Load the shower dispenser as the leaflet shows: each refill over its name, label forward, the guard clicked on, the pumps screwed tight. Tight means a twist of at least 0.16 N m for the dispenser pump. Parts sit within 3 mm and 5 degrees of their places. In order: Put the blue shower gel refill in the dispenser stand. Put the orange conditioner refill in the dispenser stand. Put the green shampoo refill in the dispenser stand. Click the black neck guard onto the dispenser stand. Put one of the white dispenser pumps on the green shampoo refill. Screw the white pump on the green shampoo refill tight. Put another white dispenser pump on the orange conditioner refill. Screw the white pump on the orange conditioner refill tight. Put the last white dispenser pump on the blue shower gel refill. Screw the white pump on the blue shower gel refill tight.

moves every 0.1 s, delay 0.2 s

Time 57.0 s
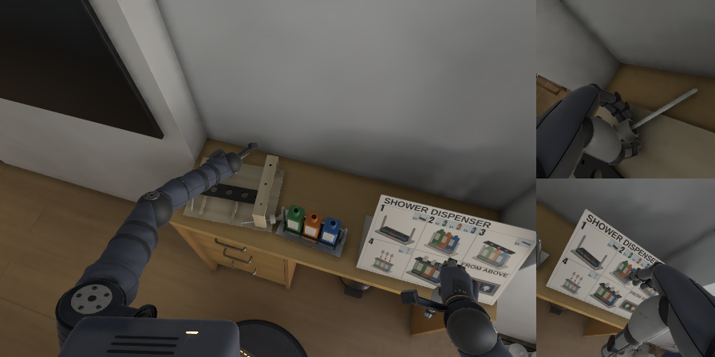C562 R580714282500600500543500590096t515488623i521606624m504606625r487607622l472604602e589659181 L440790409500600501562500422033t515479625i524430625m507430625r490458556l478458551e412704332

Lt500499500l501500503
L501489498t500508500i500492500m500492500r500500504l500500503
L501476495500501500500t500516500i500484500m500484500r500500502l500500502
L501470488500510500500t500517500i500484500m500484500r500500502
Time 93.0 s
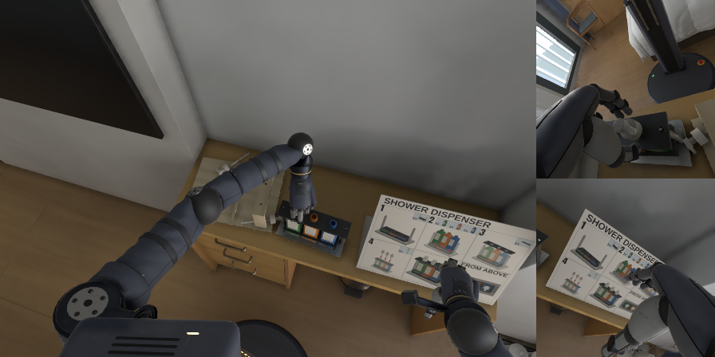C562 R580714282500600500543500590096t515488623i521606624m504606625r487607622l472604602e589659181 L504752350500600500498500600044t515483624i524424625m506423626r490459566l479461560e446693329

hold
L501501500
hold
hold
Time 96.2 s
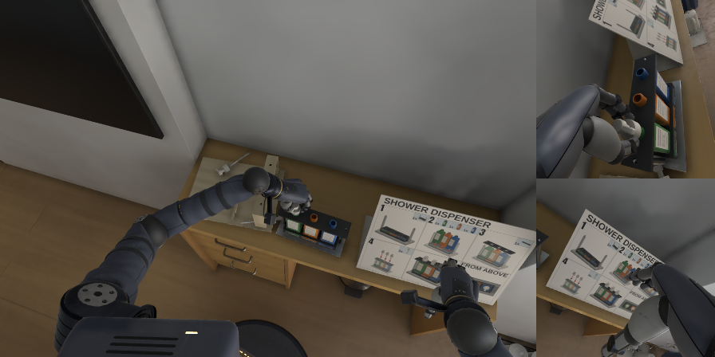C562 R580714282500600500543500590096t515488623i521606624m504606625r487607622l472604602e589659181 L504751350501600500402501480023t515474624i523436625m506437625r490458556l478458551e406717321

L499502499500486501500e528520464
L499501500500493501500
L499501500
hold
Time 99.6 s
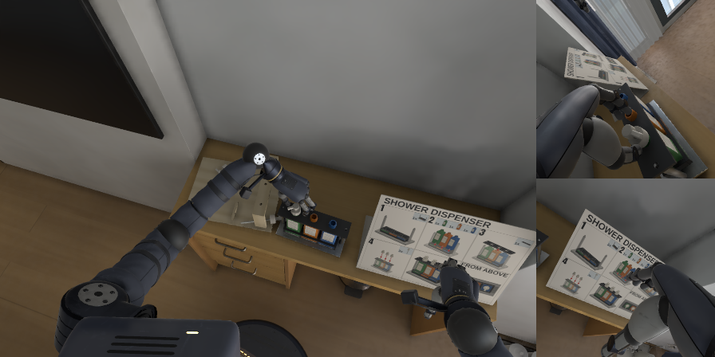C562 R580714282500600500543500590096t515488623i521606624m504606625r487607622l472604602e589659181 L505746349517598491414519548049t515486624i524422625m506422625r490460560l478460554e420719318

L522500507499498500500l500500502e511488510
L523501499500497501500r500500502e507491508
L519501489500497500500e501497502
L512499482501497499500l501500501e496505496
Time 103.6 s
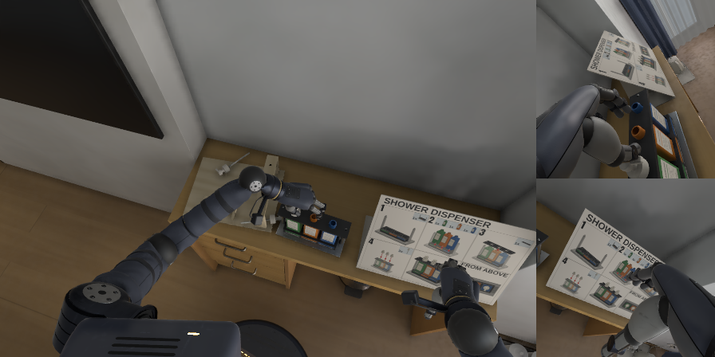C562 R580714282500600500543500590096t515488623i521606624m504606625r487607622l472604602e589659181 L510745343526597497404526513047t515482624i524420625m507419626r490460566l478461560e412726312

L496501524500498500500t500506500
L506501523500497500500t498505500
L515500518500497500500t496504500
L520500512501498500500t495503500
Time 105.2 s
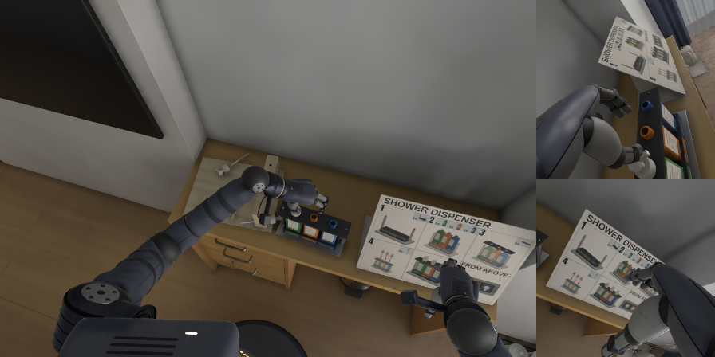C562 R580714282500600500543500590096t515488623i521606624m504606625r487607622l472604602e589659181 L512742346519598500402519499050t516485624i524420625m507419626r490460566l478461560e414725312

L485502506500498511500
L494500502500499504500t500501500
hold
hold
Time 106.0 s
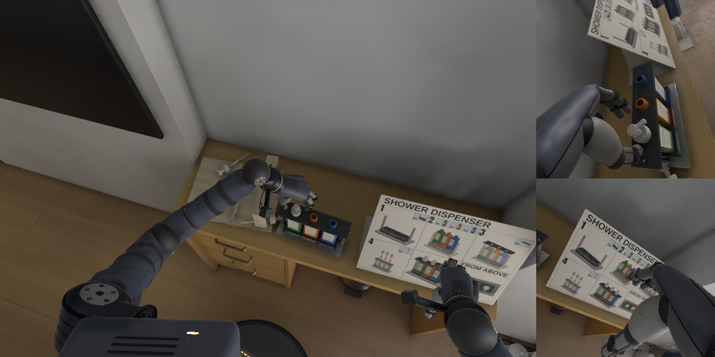C562 R580714282500600500543500590096t515488623i521606624m504606625r487607622l472604602e589659181 L504745350500600500400500496050t515486624i524421625m507421625r490460566l478461560e413721317

L500516500t500497500i500505500m500504500
L500509500t500497500i500505500m500505500
L500504500t500497500i500505500m500505500
L500501500500501500500t500496500i500505500m500505500
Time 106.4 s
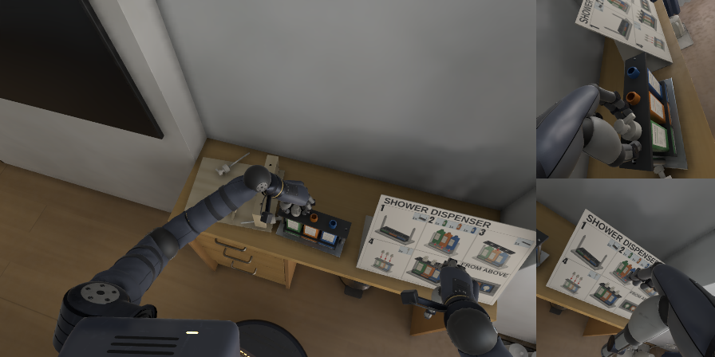C562 R580714282500600500543500590096t515488623i521606624m504606625r487607622l472604602e589659181 L504754350500600500400500496037t515480624i524429625m507427625r490460566l478461560e413723314

Li500505500m500505500
Lt499496500i500505500m500505500
Lt499496500i500505500m500505500
L499500500500502500500t499500500i500501500m500501500
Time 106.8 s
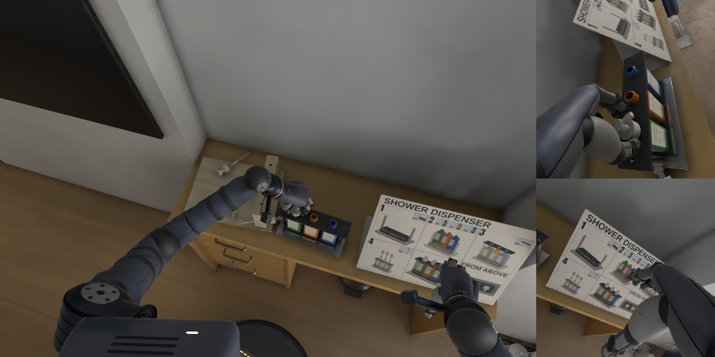C562 R580714282500600500543500590096t515488623i521606624m504606625r487607622l472604602e589659181 L504755350500600500400500497027t516476624i524435626m507433625r490460566l478461560e413723314

L499500500500509500500t501486497i499506498m499506497r500500499l500499499
L499500500500515500500t503472491i498513495m499512494r500500497l501500497
L500500500500519500500t504463485i497518493m499517492l501499497
L500499500500520500500t503465485r500500497
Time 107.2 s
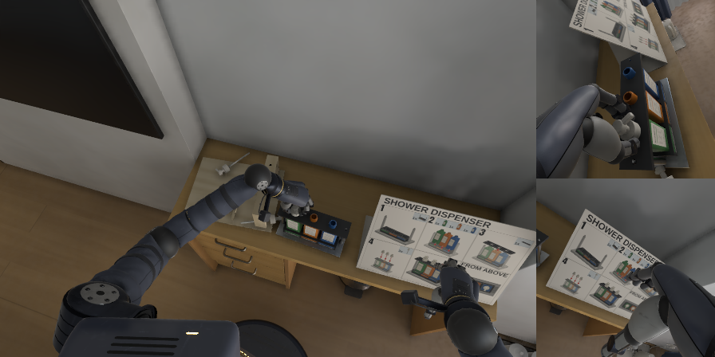C562 R580714282500600500543500590096t515488623i521606624m504606625r487607622l472604602e589659181 L504755350500600500400500505023t516475624i524437625m506435625r490460565l478461559e413723315

L500499500500519500500t503465485i497519493m500518492r500500497l501499498
L500499500500519500500t502465485m500518492l500500498
L500499500500520500500r500500497l500500498
L499499499500520500500
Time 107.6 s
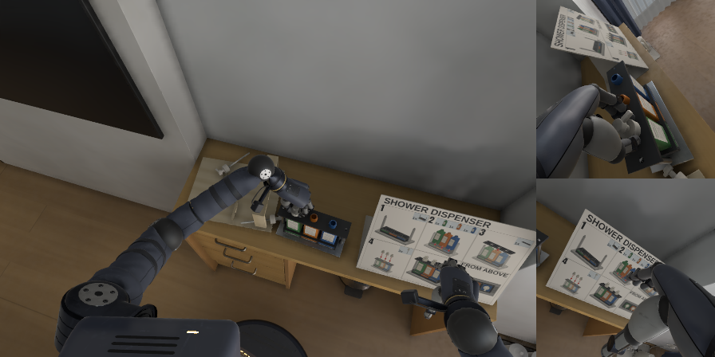C562 R580714282500600500543500590096t515488623i521606624m504606625r487607622l472604602e589659181 L504755350500600500406500533021t518473624i525437625m506436625r490460561l479460555e416719319

L499499499500520500500t498465485i496520492r500499497l500499498
L499499500499520500500
L499499500499520500500
L499499500500520501500t495465485m499516493r500499498l500499498
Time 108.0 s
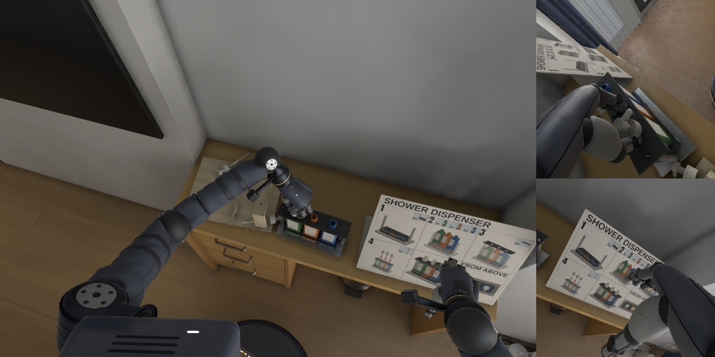C562 R580714282500600500543500590096t515488623i521606624m504606625r487607622l472604602e589659181 L504755350500600500417500556021t521473624i525437625m506437625r490460559l478460553e421714323

L499499500500520501500
L500499500500518500500
L500499500500512500500t493465485r500498499
hold
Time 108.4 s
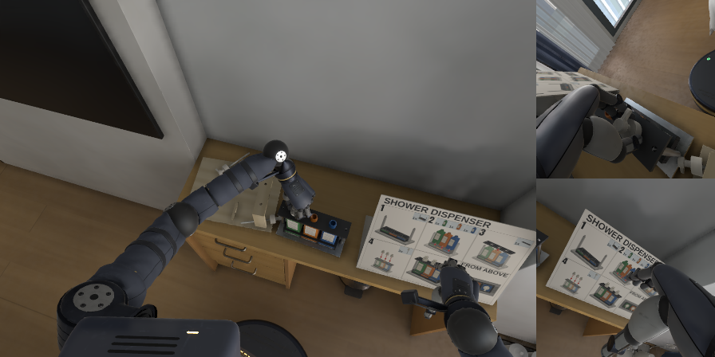C562 R580714282500600500543500590096t515488623i521606624m504606625r487607622l472604602e589659181 L504755350500600499439501579020t522473624i525437625m505438625r490458556l478458551e428709326

hold
Lt490466485
hold
Lt495482495i497510497m501508497
L500499500500500500500t501500500i500499500m500501500
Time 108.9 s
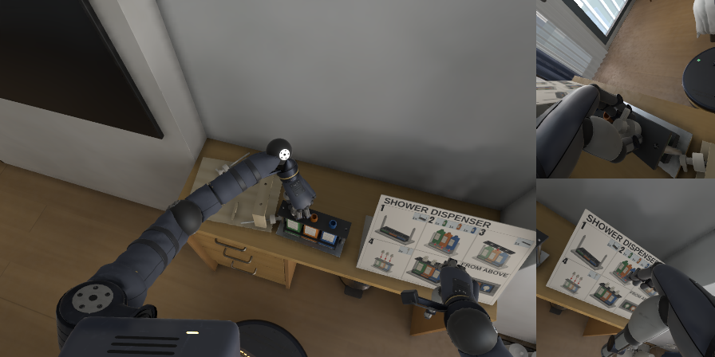C562 R580714282500600500543500590096t515488623i521606624m504606625r487607622l472604602e589659181 L504755350500600499444501583019t521472624i525438625m504438625r490457556l478458551e431707327

Lt501501500i500498500m500499500
Lt500502500i501497500m500498500
Lt499503500i500497500m500497500
Lt497507500i500492500m500492500r500501502l500501501
Lt495508500i499491500m501490500r500504504l501503503
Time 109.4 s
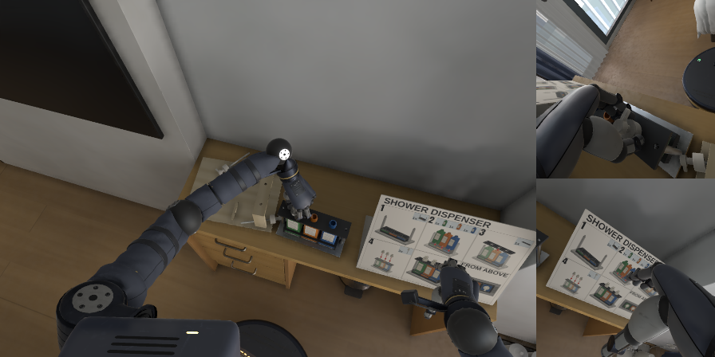C562 R580714282500600500543500590096t515488623i521606624m504606625r487607622l472604602e589659181 L504755350500600499444501583025t523475624i526435625m504435625r490457556l478458551e431707327

Lt494505500i499493500r500501505l501502505
Lt495501500i499497500m502496500r500501503
Li499499500m501499500r500499505l500500502
Ll500500502
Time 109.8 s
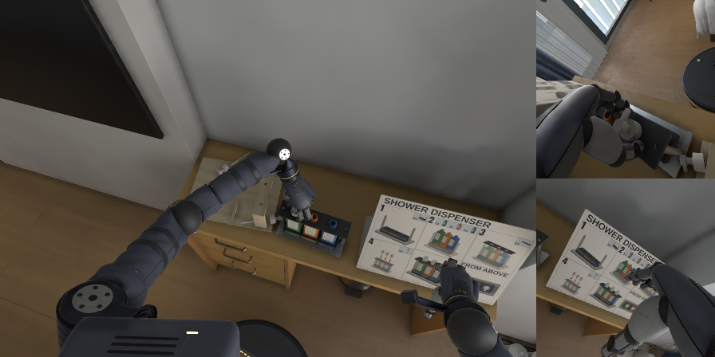C562 R580714282500600500543500590096t515488623i521606624m504606625r487607622l472604602e589659181 L504755350500600499444501583040t519482624i525427626m505427625r490459559l478461553e431707327

hold
Lr500500502l500500502
hold
L499500500r500501501l500500502
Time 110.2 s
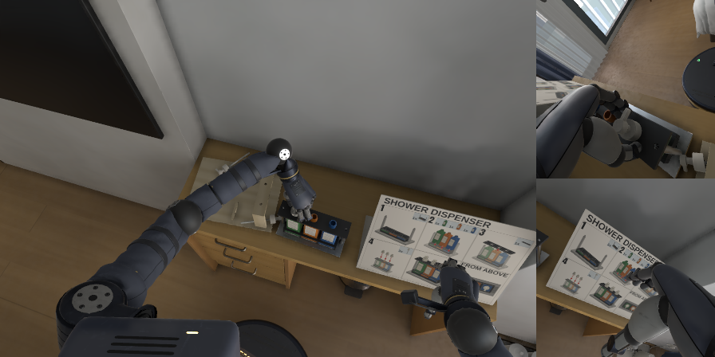C562 R580714282500600500543500590096t515488623i521606624m504606625r487607622l472604602e589659181 L504755350500600499444501583042t516482624i524425626m506425625r490459565l478461558e431707327

hold
Lr500501501l501500501
hold
L500497500t499504500i500496500m500496500
L500486500t499507500i500493500m500493500
L499472500e492488510
L499459500e489478517
L499453500
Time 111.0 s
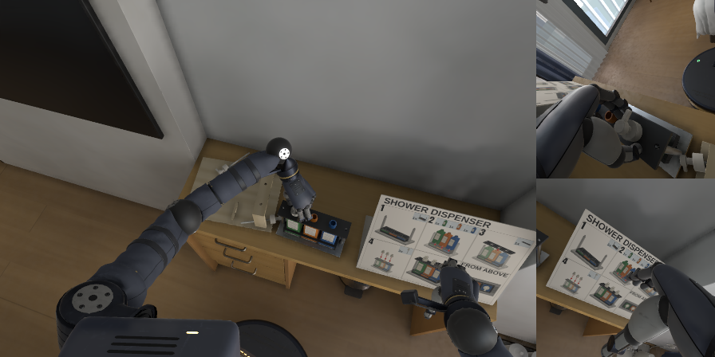C562 R580714282500600500543500590096t515488623i521606624m504606625r487607622l472604602e589659181 L504752350500600499444501583049t515485624i524421626m506421626r490460566l479461559e430707327

L500460500
L500472500
L500486500
hold
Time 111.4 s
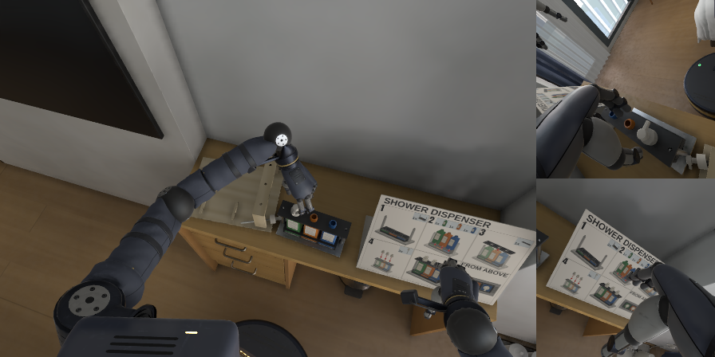C562 R580714282500600500543500590096t515488623i521606624m504606625r487607622l472604602e589659181 L504735350500600500444500583056t515488624i524418626m506418625r490460566l479461559e427699333

hold
hold
hold
hold
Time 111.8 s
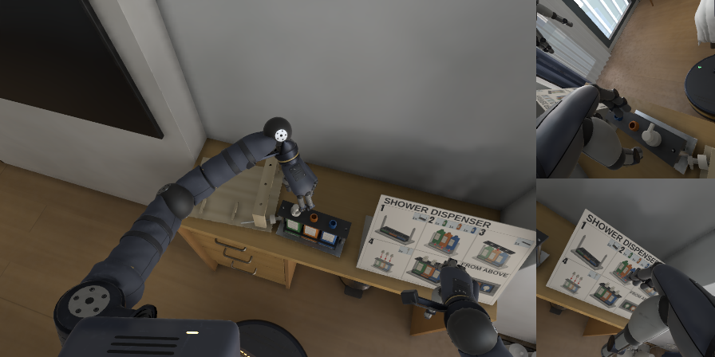C562 R580714282500600500543500590096t515488623i521606624m504606625r487607622l472604602e589659181 L504731350500600499444501583056t515488624i524418626m506418625r490460566l479461559e427697334

L503500499499500498500
L507500497497498495500
L511501496495495491500
L515500496493492488500e494510496
L519498497491489485500e492511495
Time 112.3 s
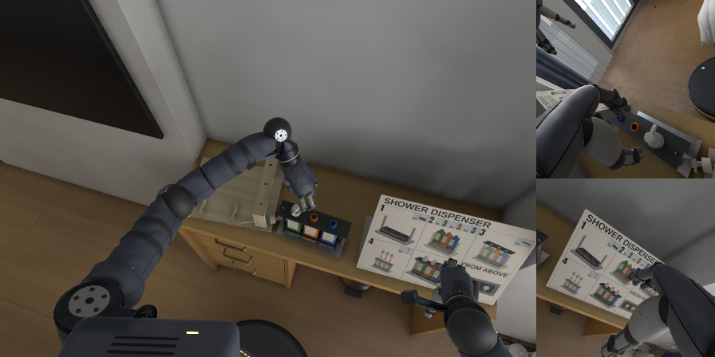C562 R580714282500600500543500590096t515488623i521606624m504606625r487607622l472604602e589659181 L505731349503600497443504582056t515488624i524418626m506418625r490460566l479461559e427698333

L521495498489487482500e491514493
L522493501487484479500e489518490
L522490507485480477500e487520488
L519486514483476477500e486521486
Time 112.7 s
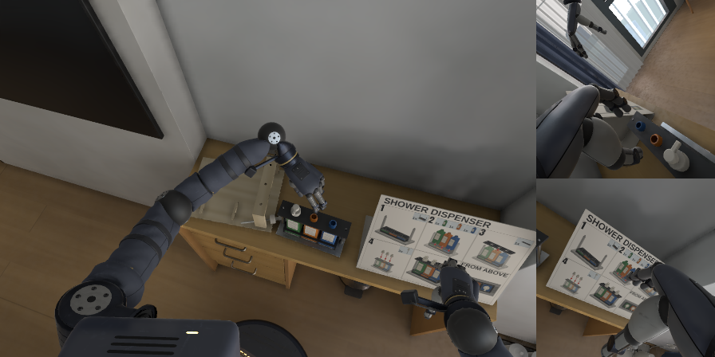C562 R580714282500600500543500590096t515488623i521606624m504606625r487607622l472604602e589659181 L514730347525596486435528571056t515489624i524418626m506418625r490460566l479461559e424703331

L513484523482473477500e485522484
L505484532480470477500e484523482
L496487542478467477500e482523480
L485493551476464479500e481523478
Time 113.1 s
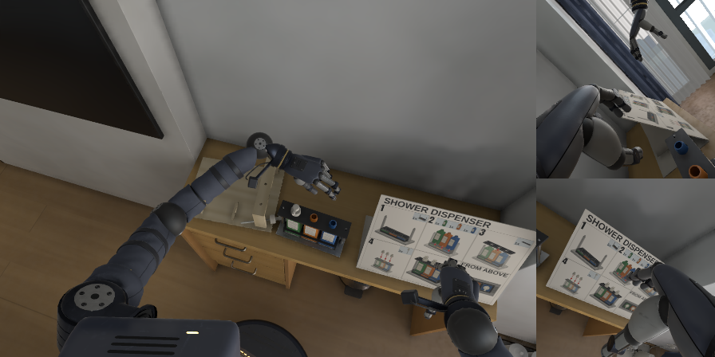C562 R580714282500600500543500590096t515488623i521606624m504606625r487607622l472604602e589659181 L524724352560577478431563536056t515489624i524418626m506418625r490460566l479461559e419711326

L472500557475462481500e481522476
L459510560473462483500e481521475
L447521560472462486500e481519475
L437532556471462488500e480518474
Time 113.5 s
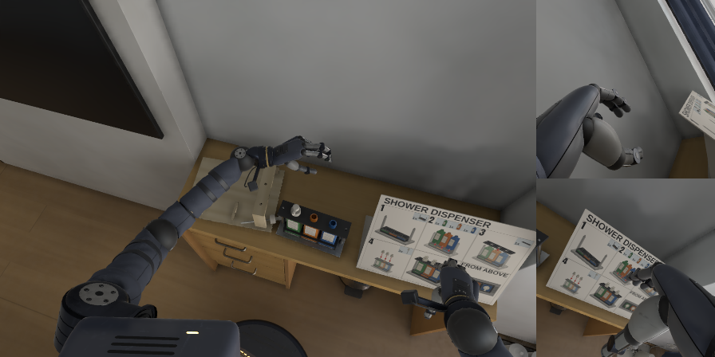C562 R580714282500600500543500590096t515488623i521606624m504606625r487607622l472604602e589659181 L520719374587550494450584477056t515489624i524418626m506418625r490460566l479461559e411720318

L430540548472462490500e481516474
L426549539472464492500
L424554528472467494500
L425556517472469495500
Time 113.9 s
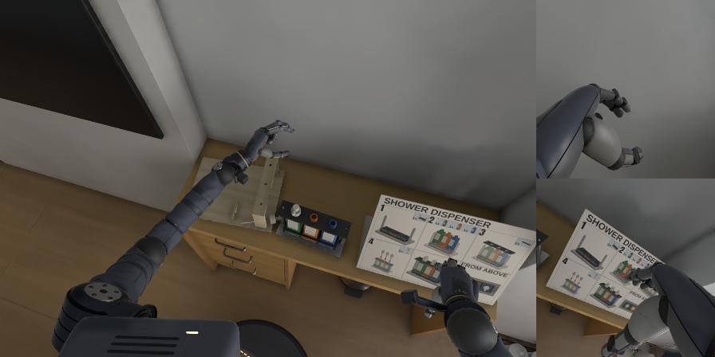C562 R580714282500600500543500590096t515488623i521606624m504606625r487607622l472604602e589659181 L495731399589539525491567427056t515489624i524418626m506418625r490460566l479461559e402728308

L429554508474472497500
L435552500476476498500e487506481
L442547494478479498500e490505482
L452541489481482499500e491504484
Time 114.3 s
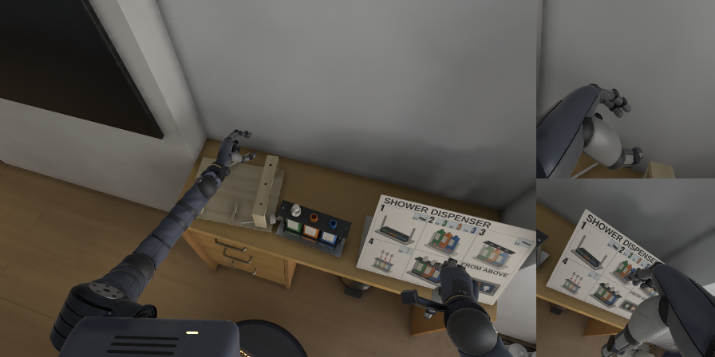C562 R580714282500600500543500590096t515488623i521606624m504606625r487607622l472604602e589659181 L463755410576548545532532411056t515489624i524418626m506418625r490460566l479461559e394731299

L460533488485485500500
L470525488488489500500
L480517491491493499500
L488510495495496500500
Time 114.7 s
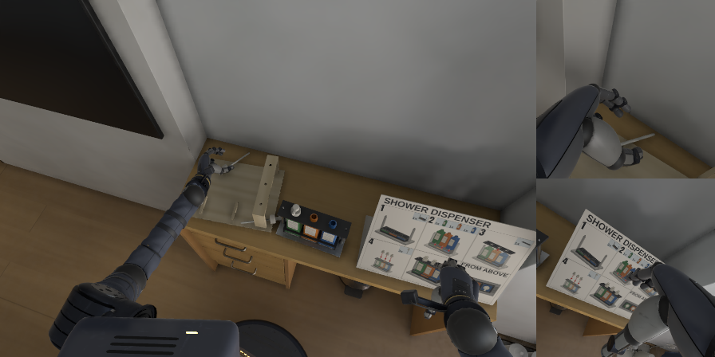C562 R580714282500600500543500590096t515488623i521606624m504606625r487607622l472604602e589659181 L441773407564560548556507417056t515489624i524418626m506418625r490460566l479461559e390733292

hold
hold
L500500500500500500500
L500500500
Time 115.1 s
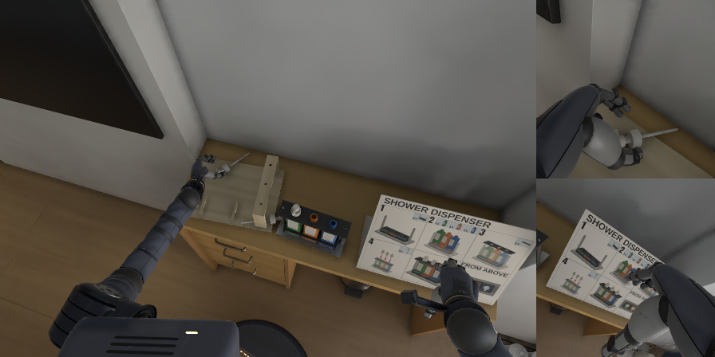C562 R580714282500600500543500590096t515488623i521606624m504606625r487607622l472604602e589659181 L435778404560564547562500421056t515489624i524418626m506418625r490460566l479461559e388733290

L500501500t500495500i500504500m500504500
L501505502t500494500i500505500m500505500
L503509504i500505500m500505500
L506514506t500496500i500505500m500505500
L507518506500499499500t500496500i500505500m500505500
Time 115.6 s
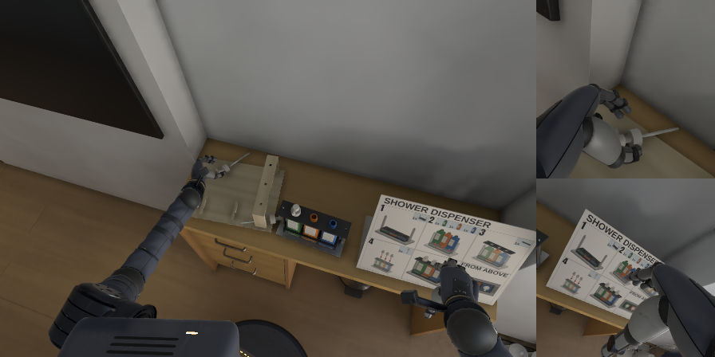C562 R580714282500600500543500590096t515488623i521606624m504606625r487607622l472604602e589659181 L435779404560564547562500421049t515485624i524421626m506421626r490460566l479461559e389733291

L507518505i500506500m500505500
L506515505500500500500t500496500i500506500m500505500
L504511504t500496500i500506500m500505500
L502507502t500496500i500506500m500505500
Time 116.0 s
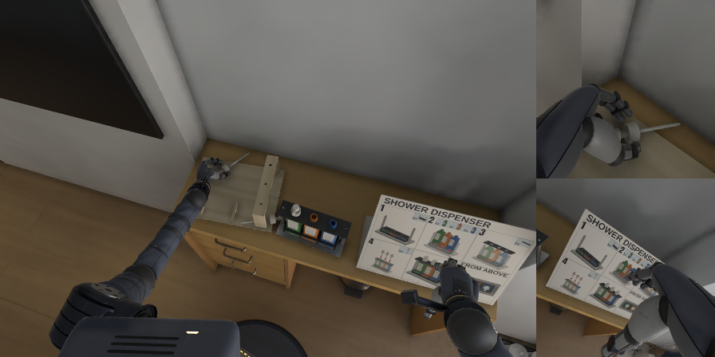C562 R580714282500600500543500590096t515488623i521606624m504606625r487607622l472604602e589659181 L438787407561564547562499422037t515480624i524429626m506428625r490460566l479461559e396734293

L502504500t500496500i500506500m500505500
Lt500496500i500506500m500505500
L500500500t500501500i500501500m500506500
Lt500496499i499503499m500502499r500500499
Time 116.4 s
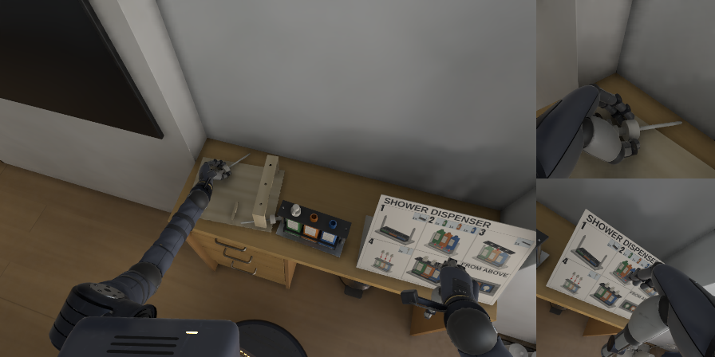C562 R580714282500600500543500590096t515488623i521606624m504606625r487607622l472604602e589659181 L439790408561564547562500421027t515476625i524435626m506434626r490460566l479461559e400734294

L500499500t501489498i499505498m500503498r500500498l500500498
L499494500t501485496i499506498m500504497r500500497
L499485501t501486497r500500497l501500497
L499468501i499507498m500506498r500500497
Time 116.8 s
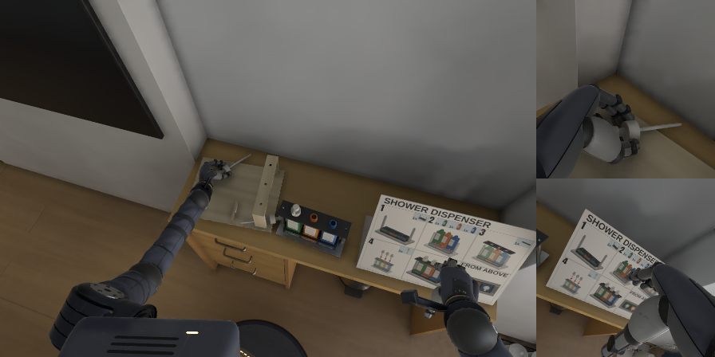C562 R580714282500600500543500590096t515488623i521606624m504606625r487607622l472604602e589659181 L439789408561564547562500421025t515476624i524436626m506435625r491460565l479461558e400734294

L500453500i499508498r500500497l501500498e474494499
L500443500t501487497r500500497l500500498e471491502
L500438500t502485497i498509498m500507498r499500497l500500498e474489505
L500435500500500500500r499500497l500500498e477488508
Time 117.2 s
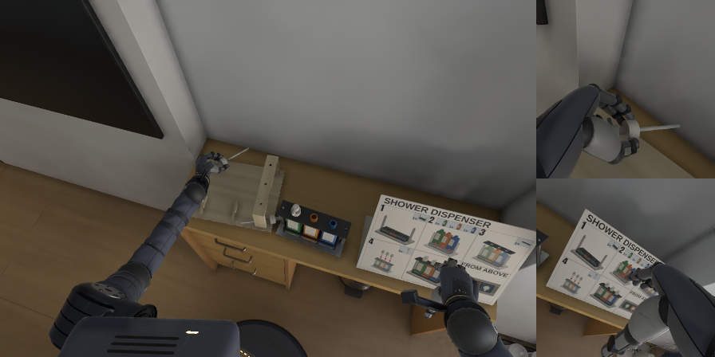C562 R580714282500600500543500590096t515488623i521606624m504606625r487607622l472604602e589659181 L439774408560564548562500422024t515475624i524436626m506435625r491460561l480461555e393733294

L501435500l500499498e481487512
L501435500t502485496r500499498l500499498e485486515
L500435500500501500500e488485518
L502435500500503501500e488482521
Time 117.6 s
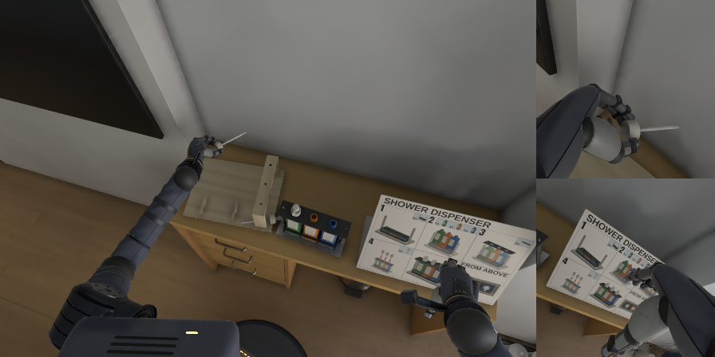C562 R580714282500600500543500590096t515488623i521606624m504606625r487607622l472604602e589659181 L439747408560564548562500422024t515475624i524437626m506435625r490460558l479460553e383728297

L505439498499507502500r500499499l500499499e487478524
L514451492496520506500
L523465486494533511500
L527480483494540514500r500498499l500499500
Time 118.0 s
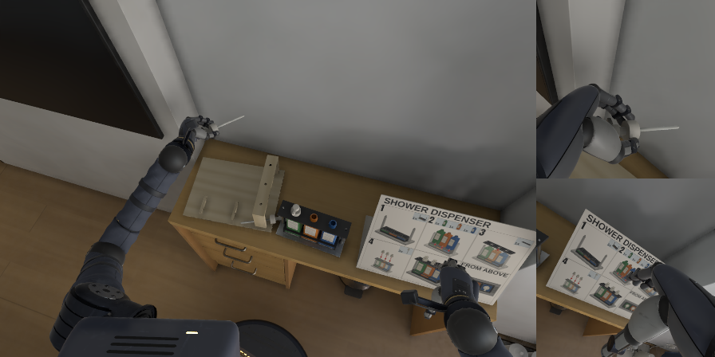C562 R580714282500600500543500590096t515488623i521606624m504606625r487607622l472604602e589659181 L441720407562566542556501417024t515475624i524436626m506435626r490459557l478459551e378721306

L528491482496541515500
L529497483498541515500
L529498484500541515500
L529499484503541514500
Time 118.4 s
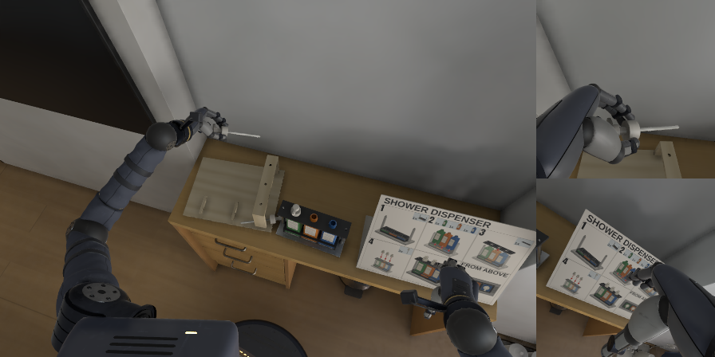C562 R580714282500600500543500590096t515488623i521606624m504606625r487607622l472604602e589659181 L452713397559581502502501400024t515475624i524436626m506435626r490457556l478458551e371706317

L528499483505540514500
L527499483507540513500
L526499483509540512500
L526499483511541510500
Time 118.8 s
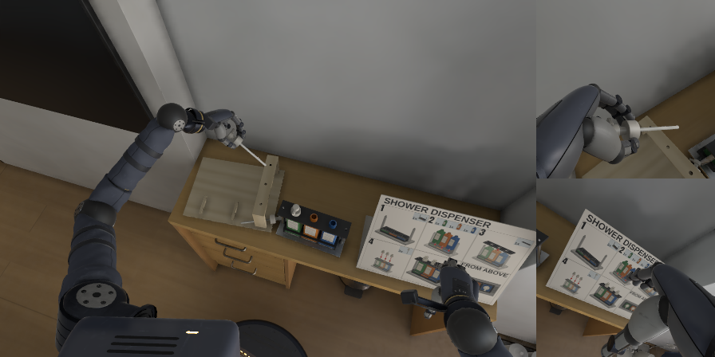C562 R580714282500600500543500590096t515488623i521606624m504606625r487607622l472604602e589659181 L463713389533592479445500416024t515475624i524436626m506435626r490457556l478458551e378699326

L526499482512541509500
L525499481514540507500
L524500481515540505500
L523500481515540502500
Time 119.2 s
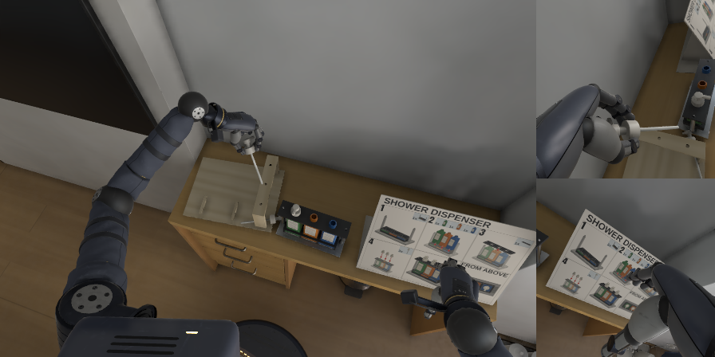C562 R580714282500600500543500590096t515488623i521606624m504606625r487607622l472604602e589659181 L473713381507598483407500462024t515475624i524436626m506435626r490457556l478458551e389695333

L522499481515540500500
L521500480515540498500
L521500480514540496500
L521501480513540494500
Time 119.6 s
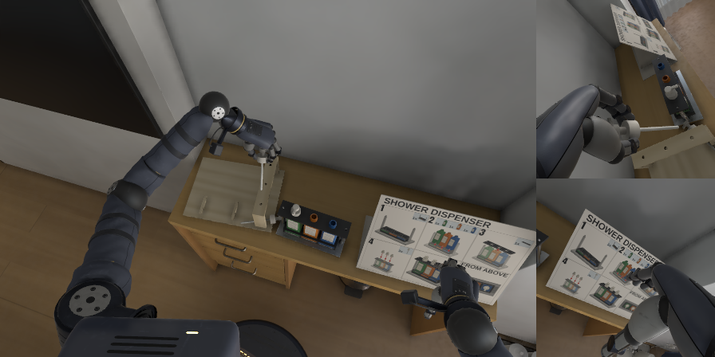C562 R580714282500600500543500590096t515488623i521606624m504606625r487607622l472604602e589659181 L482713373501600504402500521024t515475624i524436626m506435626r490457556l478458551e398694336

L522500481513540491500
L522500481511541489500
L522501481509541488500
L523501481508540487500
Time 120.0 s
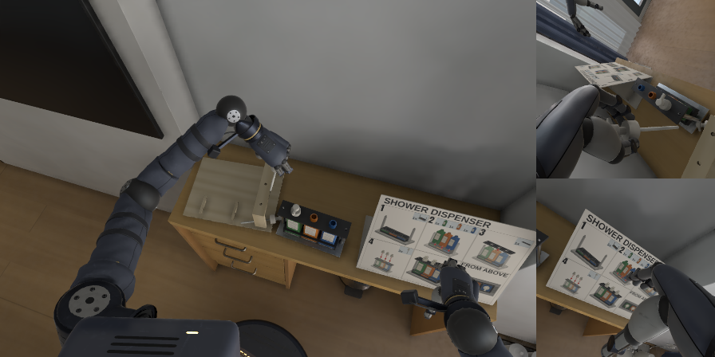C562 R580714282500600500543500590096t515488623i521606624m504606625r487607622l472604602e589659181 L492713365520596518431501572024t515475624i524436626m506435626r490457556l478458551e406694337

L525501481506540486500
L528501479504540486500
L531504478502539486500
L532513478500533488500e537492497
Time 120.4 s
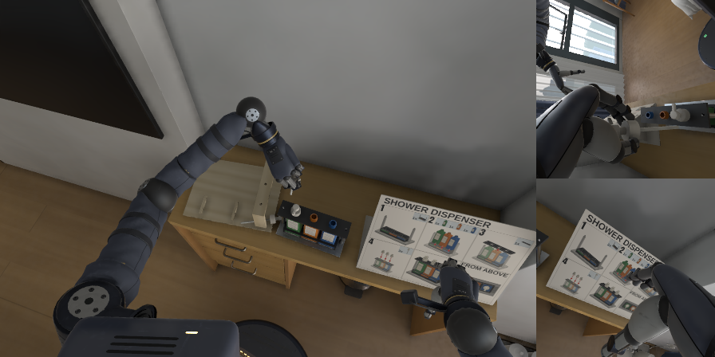C562 R580714282500600500543500590096t515488623i521606624m504606625r487607622l472604602e589659181 L503713356547588507484501599024t515475624i524436626m506435626r490457556l478458551e417694337

L530522479499524491500e529490498
L519525486499513495500e514493499
L507523494e503498500
L500515499e498501500
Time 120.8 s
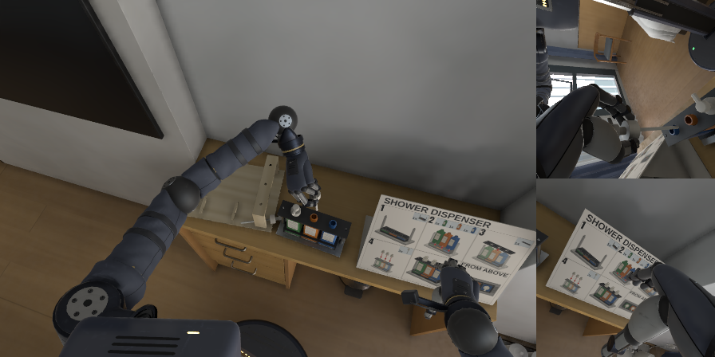C562 R580714282500600500543500590096t515488623i521606624m504606625r487607622l472604602e589659181 L516720345558579483527500596024t515475624i524436626m506435626r490457556l478458551e432691335

hold
hold
hold
L501496500501508502500
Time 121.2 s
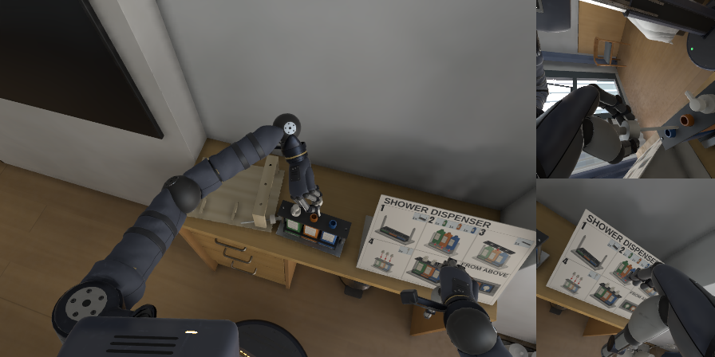C562 R580714282500600500543500590096t515488623i521606624m504606625r487607622l472604602e589659181 L517725345559579482528501596024t515475624i524436626m506435626r490457556l478458551e433691336

L501492501501515504500e526474502
L502493501501515504500e527473501
L502497502502512503500
L501499501501511503500
